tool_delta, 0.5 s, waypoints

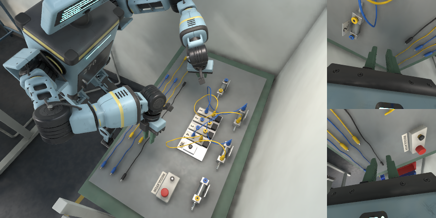R -71 785 335, -13 94 -32, 75 -12 -65, 23. L 179 791 674, 24 93 29, -96 17 23, 23. Base. Camera 939, -1 86 52, 100 1 0

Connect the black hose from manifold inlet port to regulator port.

R394488569498452478500 L497573518501453534500 B500500500
